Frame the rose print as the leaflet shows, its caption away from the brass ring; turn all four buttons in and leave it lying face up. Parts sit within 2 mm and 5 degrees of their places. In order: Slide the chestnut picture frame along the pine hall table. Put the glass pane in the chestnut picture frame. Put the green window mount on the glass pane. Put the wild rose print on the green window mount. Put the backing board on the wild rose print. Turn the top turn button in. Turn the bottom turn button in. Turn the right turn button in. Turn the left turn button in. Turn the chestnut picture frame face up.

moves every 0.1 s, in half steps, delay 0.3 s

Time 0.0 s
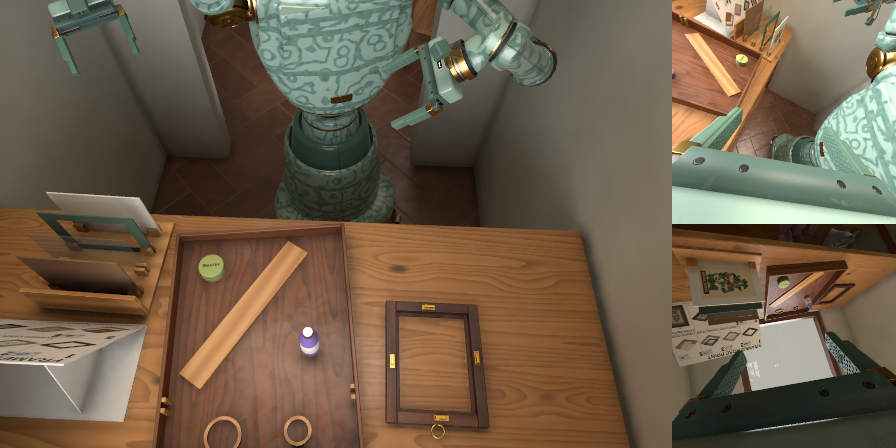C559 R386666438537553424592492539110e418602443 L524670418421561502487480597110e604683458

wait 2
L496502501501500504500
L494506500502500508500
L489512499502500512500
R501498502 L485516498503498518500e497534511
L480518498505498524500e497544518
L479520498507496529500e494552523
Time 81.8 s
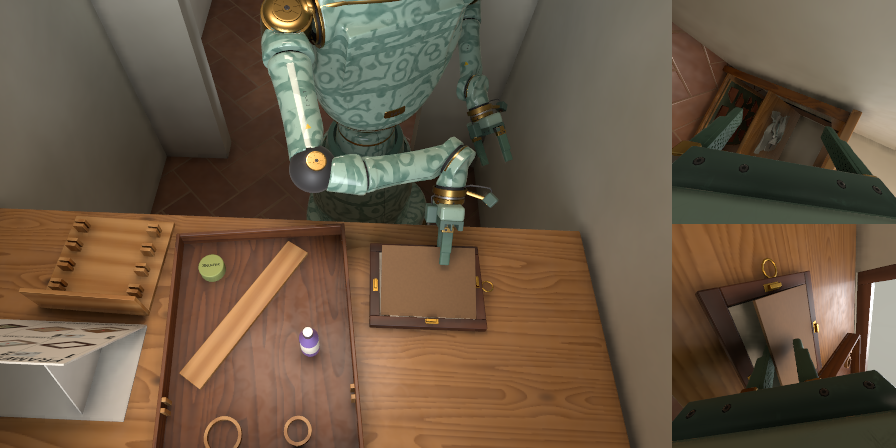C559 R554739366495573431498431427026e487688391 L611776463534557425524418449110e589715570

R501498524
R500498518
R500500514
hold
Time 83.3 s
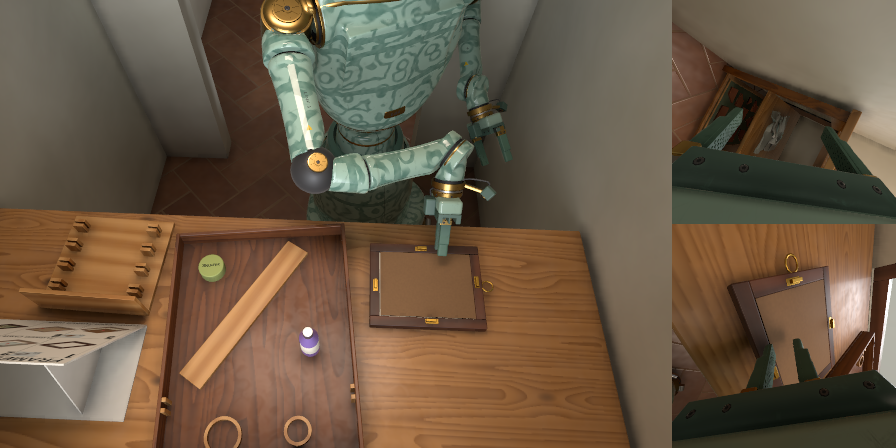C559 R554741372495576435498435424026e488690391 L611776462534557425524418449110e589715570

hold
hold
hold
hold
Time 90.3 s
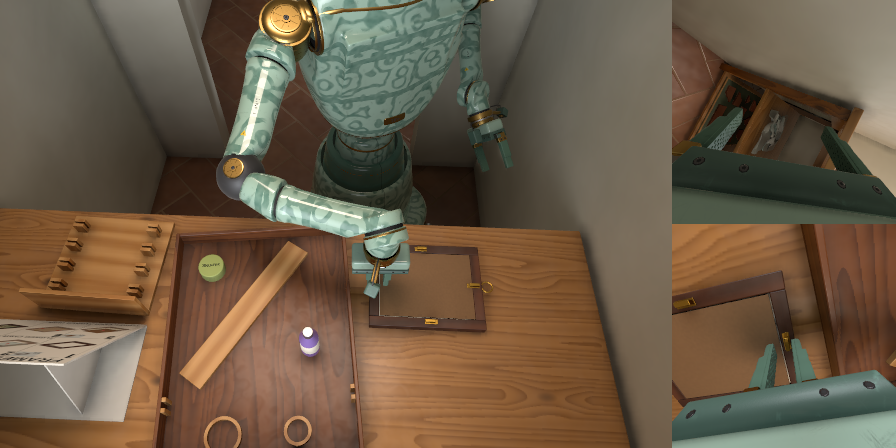C559 R518744356500600499400500502022e453687386 L610776457534557425524418449110e589715564

hold
hold
R499500504499500494500
R497498506499500490478
R497498506497500492500
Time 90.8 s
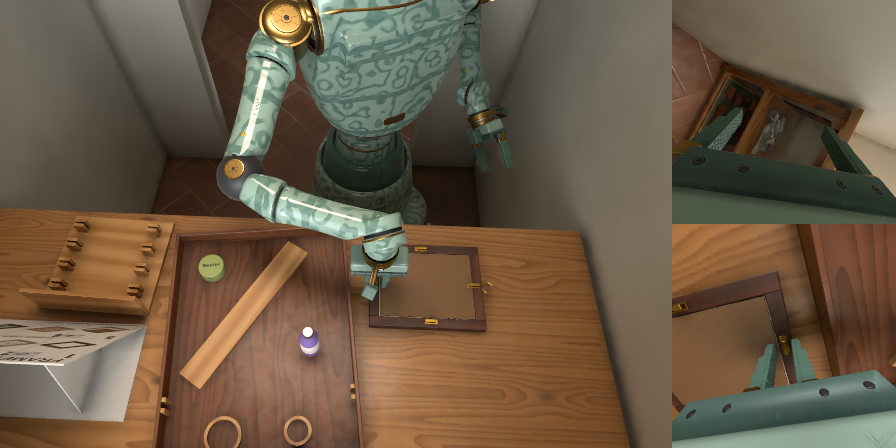C559 R518745356499600500400499503022e453688386 L611776457534557425524418449110e589715564

R498500502
R500500500500500500500
R500500500500496500500
R500500500500478500500
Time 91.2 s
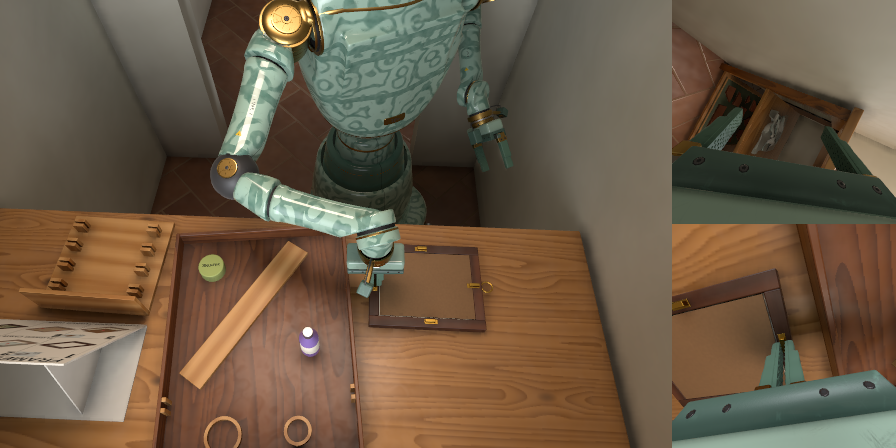C559 R517745357504600498400504503005e450688387 L610776457534557425524418449110e589715564

R500500500498454500500
R500500500496426502500
R498500500494406503500
R498500500492396501500
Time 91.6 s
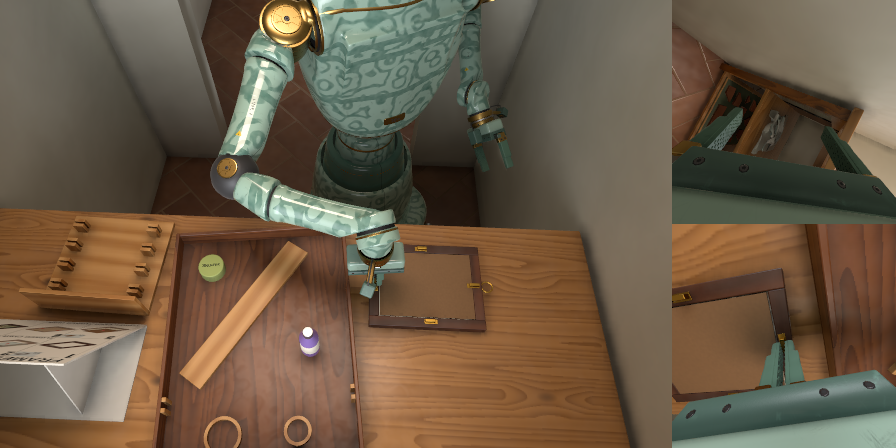C559 R517745357504600499400504492005e450689387 L611776457534557425524418449110e589715564

R498500500492394501500
R498500500492394503500
R498500500494396503500
R498500500494416501500
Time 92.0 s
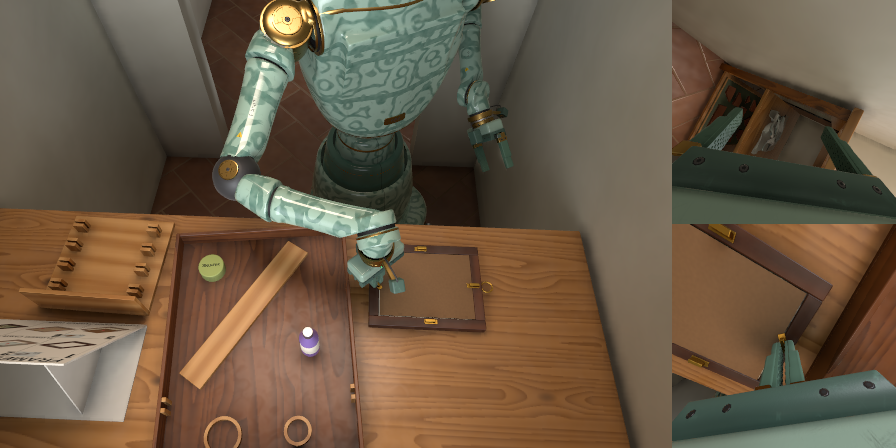C559 R518745357504600499429502429005e450690388 L611776457534557425524418449110e589715564

R498500500496438500500
R498500498498466502500
hold
hold
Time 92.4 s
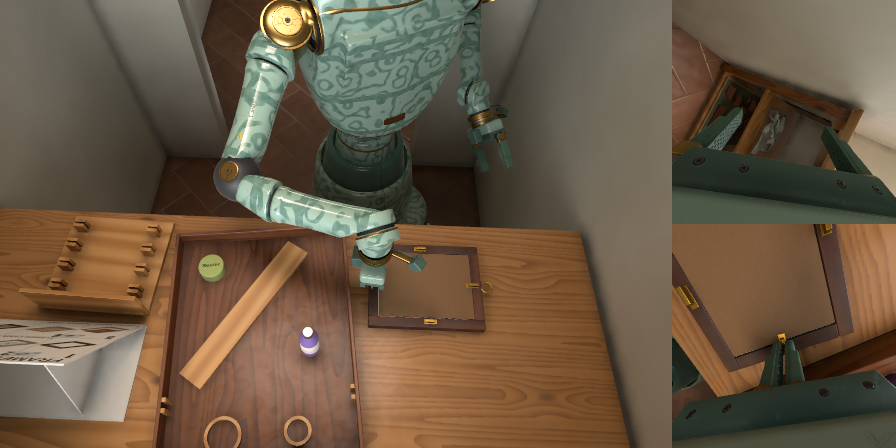C559 R518745357505600499489499401005e451692389 L611776457534557425524418449110e589715564

hold
R500500502500500500517
hold
hold
hold
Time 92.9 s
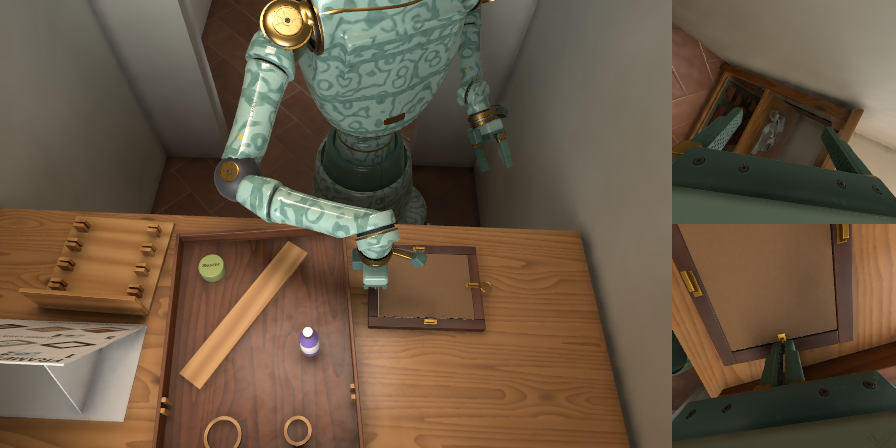C559 R517745357504600499499499400005e451692389 L611776457534557425524418449110e589715564

R504494498
R507486493
R528482478
R557484457498500500500
R581488438
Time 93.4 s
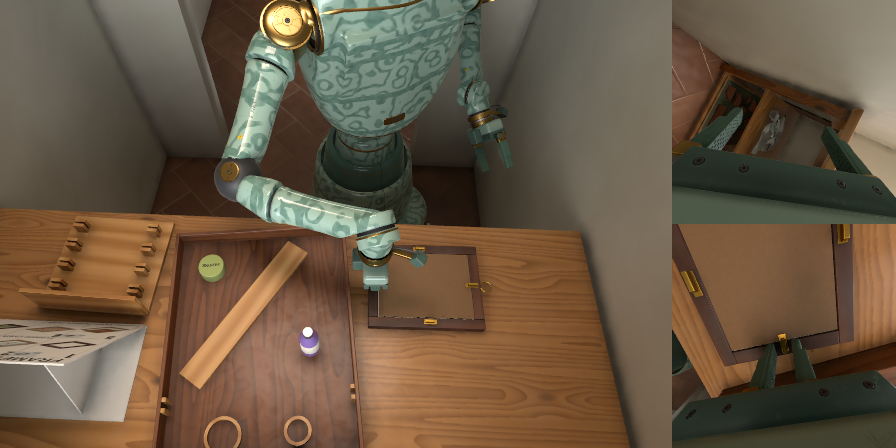C559 R518745357504600499499499400022e451692388 L610776457534557425524418449110e589715564

R594492426498502500500
R588498431
R573506443
R550514462
